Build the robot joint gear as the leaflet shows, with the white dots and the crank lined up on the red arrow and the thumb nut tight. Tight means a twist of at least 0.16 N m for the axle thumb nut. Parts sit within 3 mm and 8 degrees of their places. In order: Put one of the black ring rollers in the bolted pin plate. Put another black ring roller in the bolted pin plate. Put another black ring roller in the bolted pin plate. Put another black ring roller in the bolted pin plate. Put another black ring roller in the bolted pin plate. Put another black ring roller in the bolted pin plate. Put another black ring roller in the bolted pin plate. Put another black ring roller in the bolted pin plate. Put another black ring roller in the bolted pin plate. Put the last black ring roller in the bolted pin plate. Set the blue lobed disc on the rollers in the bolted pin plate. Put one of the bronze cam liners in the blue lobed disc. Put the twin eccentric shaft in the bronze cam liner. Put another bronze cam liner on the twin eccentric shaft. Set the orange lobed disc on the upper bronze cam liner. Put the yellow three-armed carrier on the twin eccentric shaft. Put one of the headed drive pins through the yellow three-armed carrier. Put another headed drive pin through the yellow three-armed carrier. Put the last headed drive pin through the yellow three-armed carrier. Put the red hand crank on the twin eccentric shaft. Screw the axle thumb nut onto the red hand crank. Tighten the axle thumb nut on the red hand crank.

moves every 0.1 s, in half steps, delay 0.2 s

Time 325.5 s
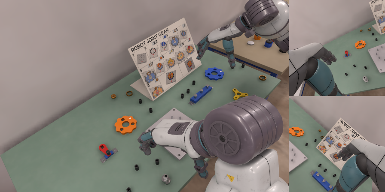C544 R561638437500600500416500555119t521486652i530630654m506630655e659646483 L506620314500600500584500446119t521514652i530370654m506370654e545658237

hold
L500498500
R500502500 L500494500
Re503496503 L501490498e503488497
L503484500e505480497
Re509488502 L503478500e505478497
Re510488503 L501476498e503478500
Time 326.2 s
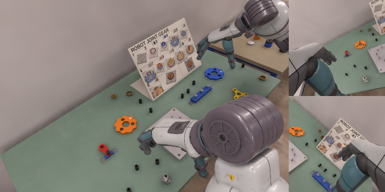C544 R560638437500600500416500554119t521486652i530630654m506630655e660645483 L506618313500600500584500446119t521514652i530370654m506370654e545655237

R499502502e513482503 L500472500e503472500
R499504502e512484505 L502468501e503470500
Re513482503 L503464500e504466501
Re513480503 L500462500e504464501
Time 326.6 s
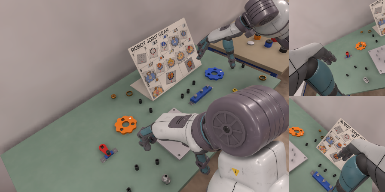C544 R561638437500600500416500554119t521486652i530630654m506630655e662642484 L506613313500600500584500445119t521514652i530370654m506370654e546649237

R500504500e515480504 L498460499e504462501
Re517474504 L500456500e506458500
Re517474504 L501456498e506458500
Re517474501 L500456500e506458500
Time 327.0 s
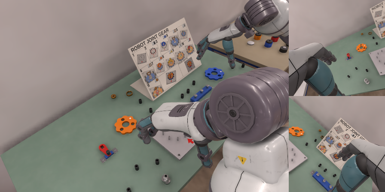C544 R560638437500600500416500554119t521486652i530630654m506630655e665637485 L506604313500600500584500445119t521514652i530370654m506370654e547641237

Re516474503 L499456502e506458502
Re514476502 L499456502e505458504
Re514476502 L499456502e503458505
Re514476502 L500456500e503460503
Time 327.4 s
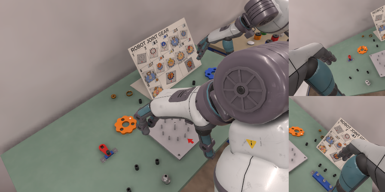C544 R560639437500600500416500555119t521486652i530630654m506630655e668631485 L507594313500600500584500446119t521514652i530370654m506370654e548631238

Re514474502 L500458500e504460501
R500498500e514474502 L500462500e505460497
Re513476500 L499464502e506462500
Re510478501 L497466500e504468501
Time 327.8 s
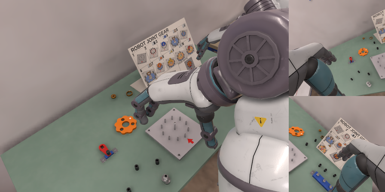C544 R561639437500600500416500555119t521486652i530630654m506630655e671626485 L506585313500600500584500445119t521514652i530370654m506370654e549623239

Re510482501 L497472500e503472503
Re507484501 L499474502e502474501
L502478501e502480501
R501496498e506488500 L502480501e502482501
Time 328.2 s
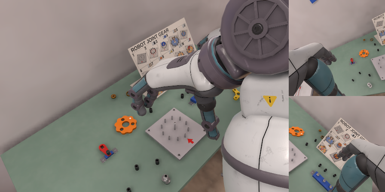C544 R560639437500600500416500555119t521486652i530630654m506630655e673622485 L506579313500600500584500446119t521514652i530370654m506370654e549616239

R503500500e504492501 L499490502e502488501
Re501492498 L497490500
L497496500
hold
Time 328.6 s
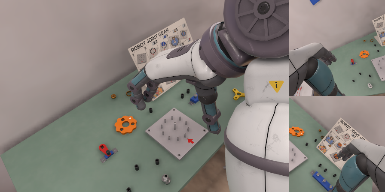C544 R561638437500600500416500555119t521486652i530630654m506630655e674620485 L506575314500600500584500446119t521514652i530370654m506370654e550613239

hold
hold
hold
Ri499500500m500494500
Ri496500500m500465495 L500500500
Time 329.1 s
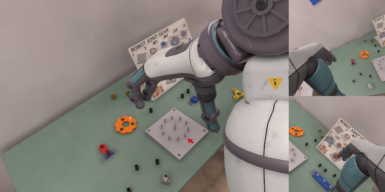C544 R561638437500600500416500555119t521486652i530630654m506630655e674620485 L506575314500600500584500446119t521514652i530370654m506370654e549613239

Ri493500499m501435470
Ri493500499m502437449
Rm503463447
Rm502488468
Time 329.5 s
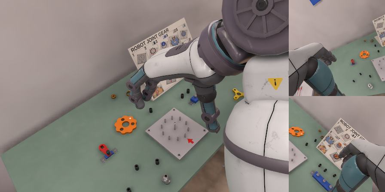C544 R561638437500600500416500555091t521486652i523629653m507567626e674620485 L506575314500600500584500446119t521514652i530370654m506370654e549613239

hold
Rm500499496
hold
hold
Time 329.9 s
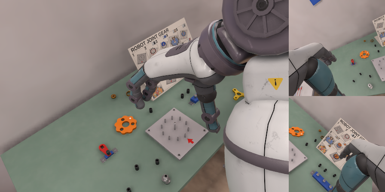C544 R561638437500600500416500555085t521486652i522629653m508555593e674620485 L506575314500600500584500446119t521514652i530370654m506370654e549613239

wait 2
R511512481500480500500t500502501i500491502 L490506487500514500500
R525526458500460500500t500506501i500487502 L482510475500528500500
R532536443500446500500t500509501i500486501e534534518 L476514467500536500500
R536538436500440500500t500511501i500488500e533538517 L476512467500536500500
R540542434498438499500t500511501i500490500e531538516 L475514468500534500500
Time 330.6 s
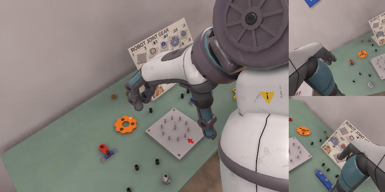C544 R564642431500600500408500538077t521489652i522619655m508555593e678625488 L503576310500600500576500435119t521514652i530370654m506370654e550616237

R540544434498436499500i500490500 L476512469500534500500
R538542436497436500500t500504498i500489500 L476512469501536498500
R537542434497436500500t500506499i500489500 L476514469501536498500e502504494
R535538440498442499500t500509499i500489500 L475514471500534500500e507494488
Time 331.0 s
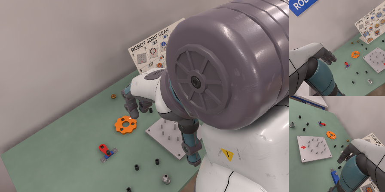C544 R572650418500600502400500493058t522502654i522605654m508555593e683633490 L498579303500600500556500417119t521514652i530370654m506370654e550618235

R530532449497452497500t499510500i500489500 L477512468500534500500e504494495
R519516469497470497500t500511500i501490500 L477512468500534500500e499496504
Rt500511500i500496500 L475514468500534500500e497498510
Rt500511500i500496500 L475512471499534502500e497486510
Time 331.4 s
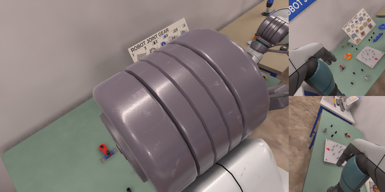C544 R579658406500600501410500457041t521512653i522591655m508554593e683639491 L494582297500600501533500406119t521514652i530370654m506370654e550618235

Rt500511500 L479512472497532500500e506480502
Rt500510500 L487506481498520499500e504478501
Rt500501500i500496500m500500499
Rt500499500i500499500m500500501
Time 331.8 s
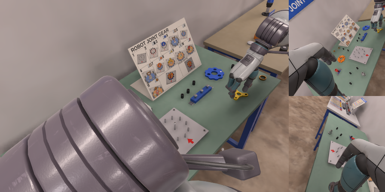C544 R579658406500600500411501455025t521525653i522587655m508554593e683639491 L489585291500600500510500400119t521514652i530370654m506370654e551615236

Rt500501500m500500501 L502502501499500502500
Rt500501500i500499500 L500500500
Rt501505499i501495499m500500498
Rt500502500i500501500m500500499 B501500500
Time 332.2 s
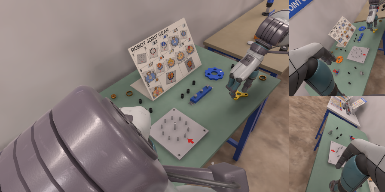C544 R579658406500600500411501455022t521527653i522585655m508554593e683639491 L488585290500600500508500400119t521514652i530370654m506370654e551614235

Rt500502500i500499500 B508502500
Rt500504500i500497500m500500499 B521506500
Rt500499500i500501500m500500501 B536509500
Rt500500501i500503500 B549512500
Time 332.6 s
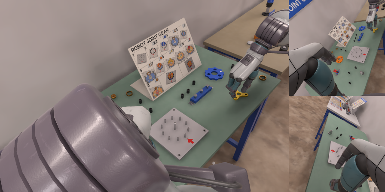C544 R578657406500600500411500455019t522530653i523584655m508554592e679639492 L488584291499600500508500400119t521514652i530370654m506370654e547614237

Ri499504500 B556514500
B557515500
B553514500
Rt500500499 B544512500
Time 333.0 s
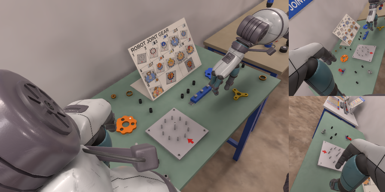C544 R557658414501600500411501455019t522530654i523585654m508554593e658639499 L466585298500600500508500400119t521514652i530370654m506370654e526614244

B532508500
B517504500
R507496498500500503500
hold
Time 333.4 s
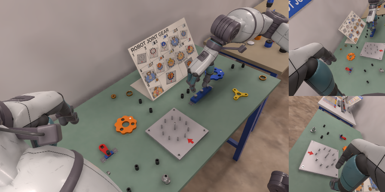C544 R539658419501600500411501455019t522530653i522586654m508554593e643639504 L448585304500600500508500400119t521514652i530370654m506370654e511614249

hold
hold
hold
hold
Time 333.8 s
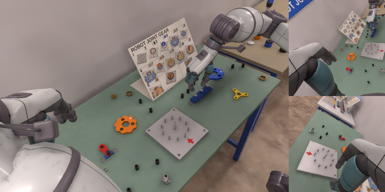C544 R541657419499600500411500455019t522530653i522586654m508554593e644639504 L450584303499600500508500400119t521514652i530370654m506370654e512614249

hold
hold
hold
hold
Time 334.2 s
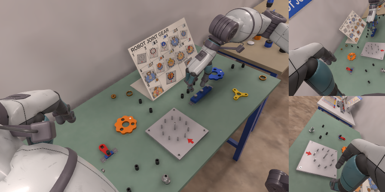C544 R540658419500600500411500455019t522530653i522586654m508554593e644639504 L449585304500600500508500400119t521514652i530370654m506370654e512614249

R488492487
R475486468
R455504441
R439532420e409502468
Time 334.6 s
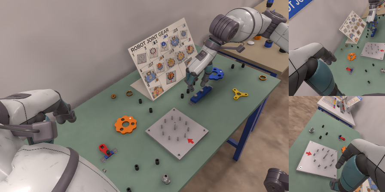C544 R538657417500600500411500455019t522530653i522586654m508554593e640638503 L449584304500600500508500400119t521514652i530370654m506370654e512614249

R428548411e402506462
R427550410e401510456
R428550408e400512448
R429550407e406518447
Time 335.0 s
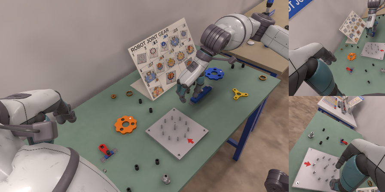C544 R526663401501600500411501455019t522530653i522586654m508554593e619639495 L449585304500600500508500400119t521514652i530370654m506370654e512614249

R429550407e407516440
R429552407e412522439
R428548408e416522435
R428550408e419522429
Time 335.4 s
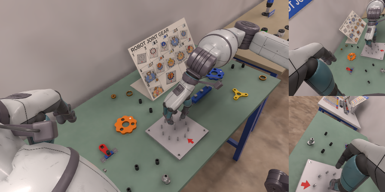C544 R511674382501600500411501455019t522530653i522586654m508554593e599642482 L449584304500600500508500400119t521514652i530370654m506370654e512614249

R430550410e424520426
R433550415e433522428
R452552439e456528450
R471552466e476530469
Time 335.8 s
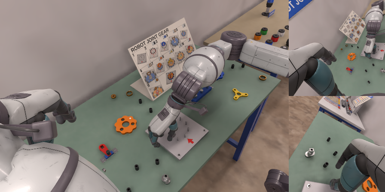C544 R496684362501600500411501455019t522530653i522586654m508554593e583646466 L449584304500600500508500400119t521514652i530370654m506370654e512614249

R489534488e492522488
Re500508500
R503500500499500502500
hold
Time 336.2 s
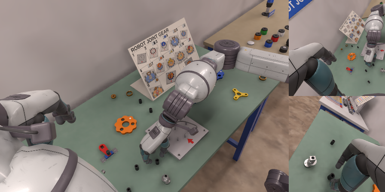C544 R491692356501600500411501455019t522530653i522586654m508554593e580650462 L449585304500600500508500400119t521514652i530370654m506370654e512614249

R498500499
hold
R500506500t500502500i500498500
R503518500t500504500i501496500
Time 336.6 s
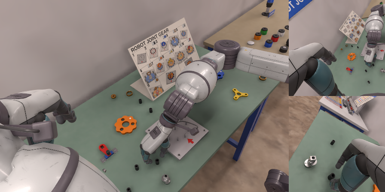C544 R491692355500600500411500455019t522530653i522586654m508554593e580650462 L449584304500600500508500400119t521514652i530370654m506370654e512614249

R503526500
R502530501t499503500i500496500
R500522500t500503500i500497500
R500510500i500497500
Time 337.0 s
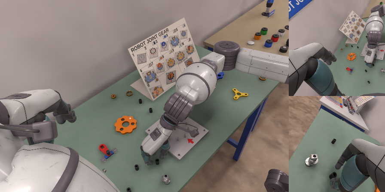C544 R491696355500600500411500455014t522534653i523582654m508554593e580653463 L449584304500600500508500400119t521514652i530370654m506370654e512614249

Rt500503500i500496500
Rt500503500
Rt500503500i501496500
Rt500503500i501496500
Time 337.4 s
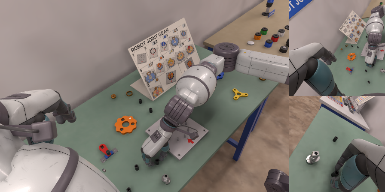C544 R491698355500600500411500455009t522537653i523578655m508554593e580654463 L449584304500600500508500400119t521514652i530370654m506370654e512614249

Rt500503500
Rt500503500i500496500
R505488504502502501500t500503500i500496500
R512466510502504501500t500501500i500499500
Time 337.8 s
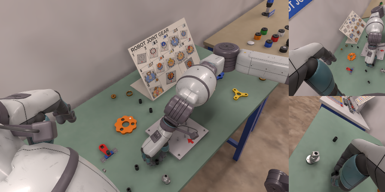C544 R491698355500600500411500455004t522540653i524574655m508554593e580654463 L449584304500600500508500400119t521514652i530370654m506370654e512614249

R532454530500516500500t500504499i500496499m500500498e522466529
R561460554500532500500t500508497i501493497m500499496e543466552
R583468572500544500500i501492497e555472559
R592470577500550500500t501509498i502491497m500500496e559474560
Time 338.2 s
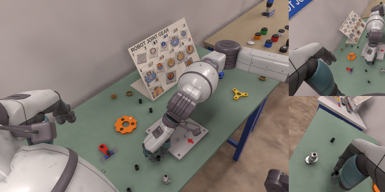C544 R496692360499600500407500463003t522541653i524573655m508554592e585649469 L449585303500600500508500400119t521514652i530370654m506370654e512614249

R591470579501550498500m500500496e557470553
R590472576500550497500m500500496e557474550
R571486562501540498500m500500496e546482539
R546516539503524497500e528500523
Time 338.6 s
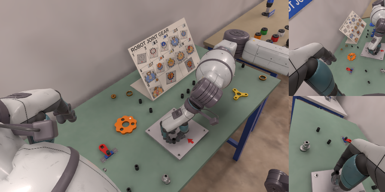C544 R515685376499600500400499497001t521542653i525572654m509554587e598644481 L449584304500600500508500400119t521514652i530370654m506370654e512614249

R521528518m500500496
R506520505
Rm500500497
Rm500501497
